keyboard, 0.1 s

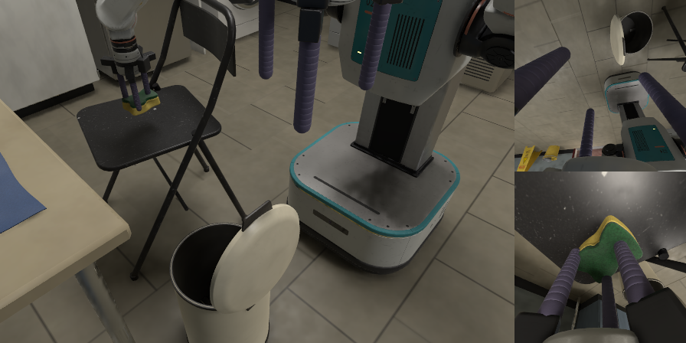R -346 539 930, -1 100 0, 69 0 73, 56. L 58 190 354, 0 100 0, -72 0 69, 116. Camera 1089, 0 66 75, 100 0 0

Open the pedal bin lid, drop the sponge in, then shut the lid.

R> d1 r1 s1 x3
